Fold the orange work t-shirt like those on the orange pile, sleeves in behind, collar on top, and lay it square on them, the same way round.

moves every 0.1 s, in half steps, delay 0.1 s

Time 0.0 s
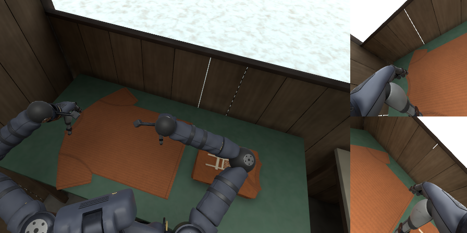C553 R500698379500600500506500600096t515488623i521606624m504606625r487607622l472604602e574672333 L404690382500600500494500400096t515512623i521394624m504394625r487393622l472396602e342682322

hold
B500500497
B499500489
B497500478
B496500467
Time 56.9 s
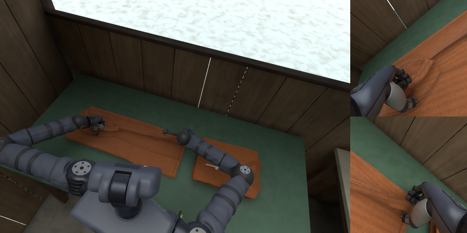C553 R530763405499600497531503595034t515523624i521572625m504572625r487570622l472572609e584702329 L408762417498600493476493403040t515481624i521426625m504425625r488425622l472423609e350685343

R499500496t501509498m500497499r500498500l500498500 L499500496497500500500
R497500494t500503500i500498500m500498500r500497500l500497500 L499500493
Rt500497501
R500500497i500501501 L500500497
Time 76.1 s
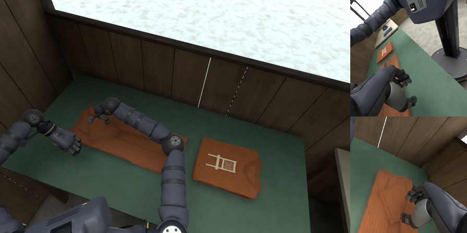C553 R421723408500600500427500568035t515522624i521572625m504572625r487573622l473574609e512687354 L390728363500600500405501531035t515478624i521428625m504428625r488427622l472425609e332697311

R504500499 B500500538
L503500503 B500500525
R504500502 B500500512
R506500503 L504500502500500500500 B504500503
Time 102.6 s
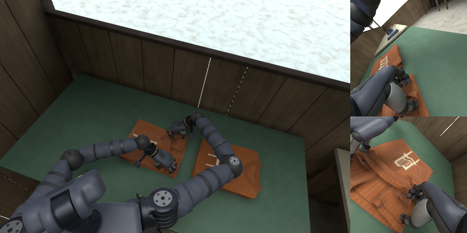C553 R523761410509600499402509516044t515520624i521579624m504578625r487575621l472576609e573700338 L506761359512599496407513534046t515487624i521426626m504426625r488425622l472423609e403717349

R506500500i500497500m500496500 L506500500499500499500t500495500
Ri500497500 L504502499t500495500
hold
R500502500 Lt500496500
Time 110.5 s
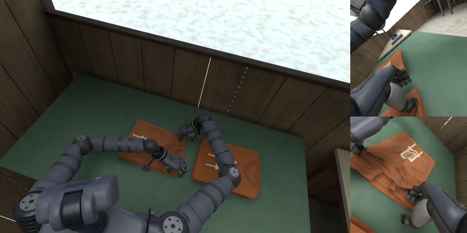C553 R537760405518598496404519522039t515520624i521574626m504574625r487575621l472576609e572705329 L520760354520598492408522533039t515480624i521426626m504426625r488425622l472423609e409718368

R519498494 L520500495499500499500
R519496494499502499500 L519496494499500499500
R519492494 L517492492
R517484495500502500500 L516484496
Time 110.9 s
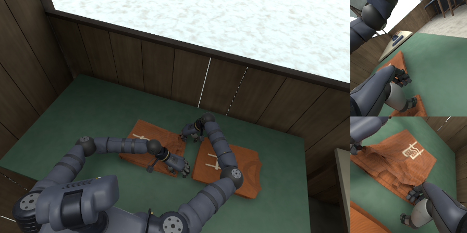C553 R541760403520598495405521523039t515520624i521574626m504574625r487575621l472576609e573704327 L524760352522597491409524533039t515480624i521426626m504426625r488425622l472423609e413719367

R517476495 L517476498e517480504
R514472498500502500500 L513470499
R508470500500502500500 L507470499
R501470501500502500500 L503470500
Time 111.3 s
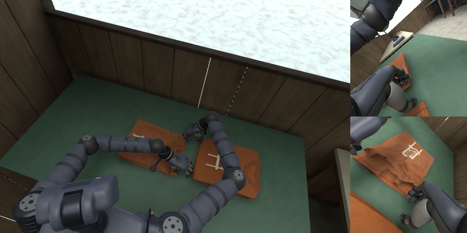C553 R545755403520598495405521525039t515520624i521574626m504574625r487575621l472576609e575702326 L528755352522597491409524533039t515480624i521426626m504426625r488425622l472423609e417716367

R499470501501502501500e504482499 L499470501501498501500
R499470501501504504500 L499470501503498503500e502468509
R501468501501504504500 L497470503501498504500e502452511
R500470503501502504500 L496470501501498504500e500450511
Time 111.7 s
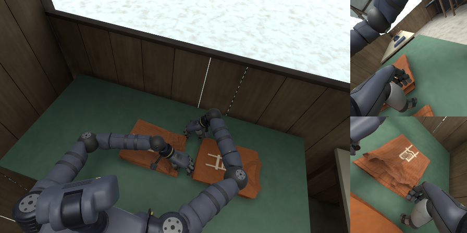C553 R545749403518598495406519527039t515520624i521574626m504574625r487575621l472576609e575699326 L528749352521597493408523533039t515480624i521426626m504426625r488425622l472423609e417711369

R499472501501502504500 L494472503501498504500
R496472501501502504500 L493472504501498504500
R497472503503502506500 L493472504503498506500
R496474504501502507500 L493474504503500506500
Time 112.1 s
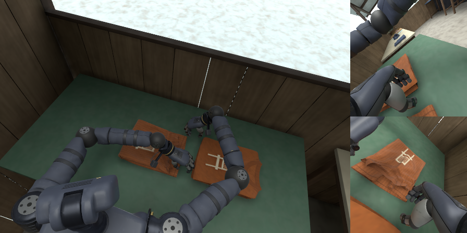C553 R545742403515599496405516529039t515520624i521574626m504574625r487575621l472576609e576697325 L527742353518598494407519531039t515480624i521426626m504426625r488425622l472423609e417703371

R497476503500502506500 L493478501501500504500
R494480503501502504500 L493480504501498504500
R494482503 L493482504501498504500
R499488501 L494488503
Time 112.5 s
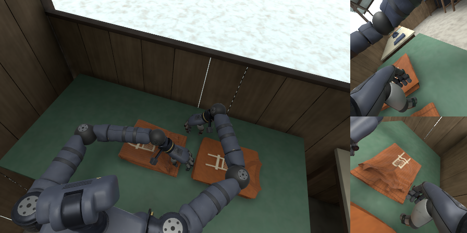C553 R543737404511599497405511530039t515520624i521574626m504574625r487575621l472576609e576696325 L525737354514599496406515531039t515480624i521426626m504426625r488425622l472423609e417697371

R500494500501500501500
R500500500
hold
R497500500
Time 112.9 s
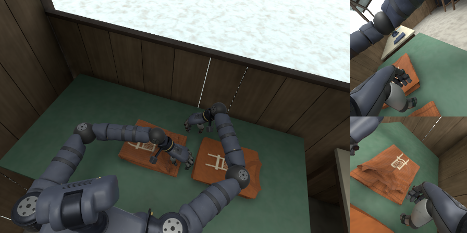C553 R543736404510599497405510530039t515520624i521574626m504574625r487575621l472576609e576696325 L524736354513599496406514531039t515480624i521426626m504426625r488425622l472423609e417697371

R477504505499500499500 L481506506501500504500
R449510509497500494500 L455514517504500510500
R430514513496500493500 L441520524504500513500
R429514514497500494500 L441520524504500513500e460488507
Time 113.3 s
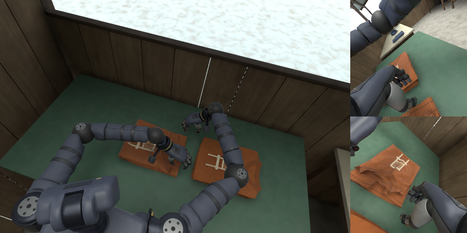C553 R539737405511599496406512530039t515520624i521574626m504574625r487575621l472576609e574696327 L520737356510599497405510531039t515480624i521426626m504426625r488425622l472423609e414697372

R436514513499500496500e475496529 L445520520504500513500
R442514510499500496500 L451520518504500513500
R446516509499502496500 L455522517502500511500
R449518509499500496500 L455522517502500511500
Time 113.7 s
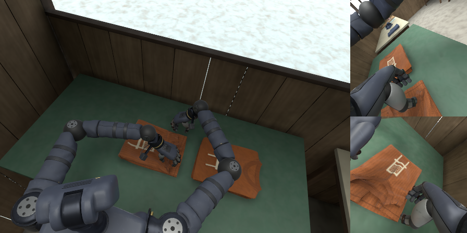C553 R524740408516599494406516530039t515520624i521574626m504574625r487575621l472576609e568696334 L508742361501600500405501531039t515480624i521426626m504426625r488425622l472423609e406695373

R453518511499500496500 L461520517502500509500
R459518508 L465520516504500507500
R467518506500500497500 L471522510501500507500
R472520504 L476520509501500507500
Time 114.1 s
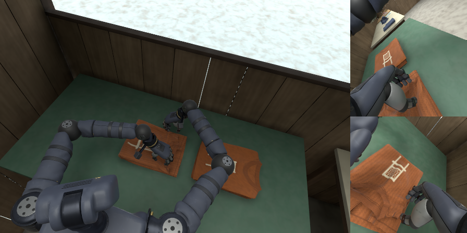C553 R514744410518598493407520531039t515520624i521574626m504574625r487575621l472576609e563698339 L499747364494600502405494531039t515480624i521426626m504426625r488425622l472423609e400695373

R477520505 L480520508
R484520504 L483520505503500503500
R491522502 L489522502501500504500
R493526501499500499500 L493522501
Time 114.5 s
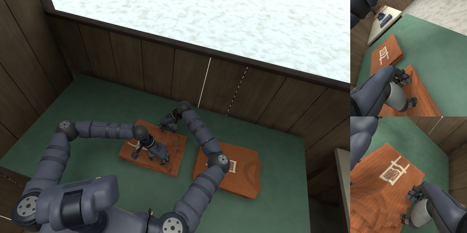C553 R509748411519598493407520530039t515520624i521574626m504574625r487575621l472576609e560700341 L494751366490599503405490530039t515480624i521426626m504426625r488425622l472423609e397697373

R494528503 L493524501
R494528503 L493524504501500501500
R496526501e499508499 L494520503
R497522500e500504497 L497516500
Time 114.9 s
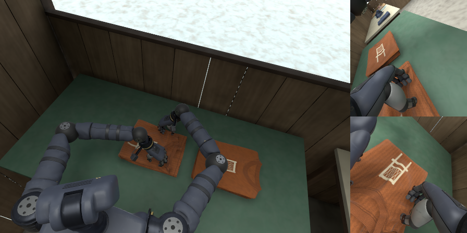C553 R508754412520598493407521530039t515520624i521574626m504574625r487575621l472576609e558702342 L492756367488599503406488530039t515480624i521426626m504426625r488425622l472423609e397699373

R500516500 L499514499
R503512497 L501510499
R509508498 L503506500
R516506496 L506504497
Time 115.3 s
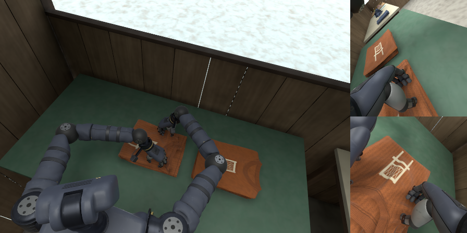C553 R508758412520598493407521530039t515520624i521574626m504574625r487575621l472576609e558703342 L492759367488599504406488530039t515480624i521426626m504426625r488425622l472423609e397701373

R521504494 L507504496
R526504493 L510504496
R526504493 L509504498
R526504493 L509504498
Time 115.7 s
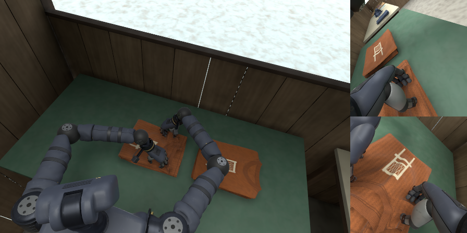C553 R512760411520598493407521530039t515520624i521574626m504574625r487575621l472576609e561704340 L493760366488599504406488530039t515480624i521426626m504426625r488425622l472423609e398701373

R524504494 L509502498
R521502494 L510502496
R521502494 L509502498
R523502495 L507502496
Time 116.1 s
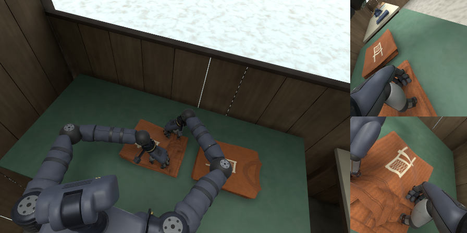C553 R517760409520598493407521530039t515520624i521574626m504574625r487575621l472576609e563705337 L495761366488599504406488530039t515480624i521426626m504426625r488425622l472423609e400702373

R523504495 L506502497
R523502495i501499499 L507502496
R520502495 L509502498
R519502497m500500501 L509500498e511494500
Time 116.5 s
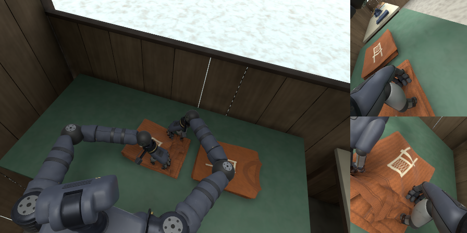C553 R522761408520598493407521530039t515520624i521574626m504574625r487575621l472576609e566705335 L497762365488599504406488530039t515480624i521426626m504426625r488425622l472423609e402702373

R519502497 L510500496
R519502497 L510500496
R516502496 L510500496
R513502496i499500500 L510500496
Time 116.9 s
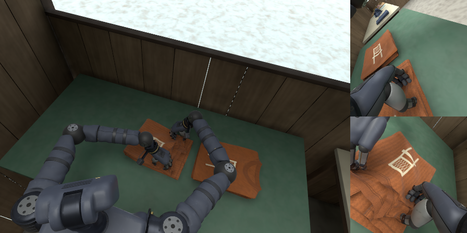C553 R526761407520598493407521530039t515520624i522574625m504575626r487575621l472576609e567705333 L499762364488599504406488531039t515480624i521426626m504426625r488425622l472423609e404702373

R513502496 L512500495
R514500498m500499499 L513500493
R514500498i500501501 L513500493
R514502498e507492493 L513500496
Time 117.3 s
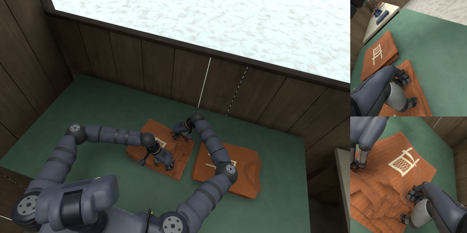C553 R529761407520598493407521530039t515520624i521574625m504575626r487575621l472576609e568705332 L501762363488599504406488530039t515480624i521426626m504426625r488425622l472423609e406702372

R514502498 L514500495
R514500498 L514500495i500499500
R516500496 L516498496
R519500497 L517498495
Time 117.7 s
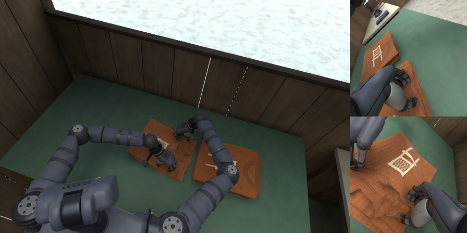C553 R532761406520598493407521530040t515520624i521575626m504574625r487575621l472576609e570704331 L504762362488599504406488531039t515480624i521426625m504426625r488425622l472423609e409702372

R519500497 L519498494
R519500497i500499500m500499500 L519498494
R517498495 L516498494
R516498496 L514498495
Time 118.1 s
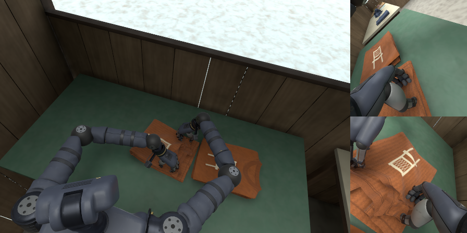C553 R535761405520598493407521530040t515520624i521575626m504574625r487575621l472576609e571704330 L508761361488599504406488530039t515480624i521426625m504426625r488425622l472423609e413702371

R514498498 L513496496
R514494498 L512494495
R513490496 L510490496
R513484496501500501500 L507484499499500499500
